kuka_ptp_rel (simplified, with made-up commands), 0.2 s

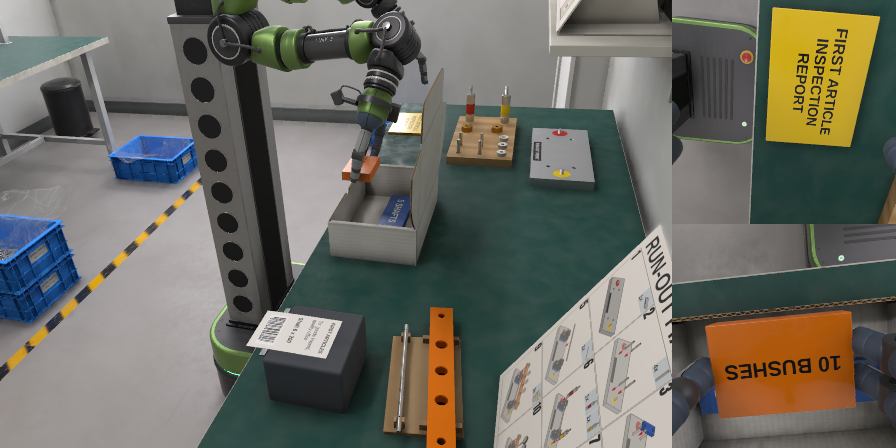R joints 9 -11 109 -42 -101 -111, 333 -340 936, -24 0 -97, 0 100 0, 75, tips 0 -47 145, 12 45 146, -12 45 147. L joints -10 -38 127 -8 -51 -167, 287 197 934, -1 0 -100, 100 1 -1, 120, tips 0 69 145, 12 -68 147, -12 -68 147. Torso joints 776. Base. Camera 629 -1331 1417, -29 81 -51, 95 30 -7

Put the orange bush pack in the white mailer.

R: PTP_REL {A1 0.00, A2 0.06, A3 -0.78, A4 0.08, A5 0.53, A6 0.50}
R: GRIP(59.9)
L: PTP_REL {A1 -0.06, A2 -0.02, A3 0.00, A4 -0.06, A5 0.01, A6 0.08}
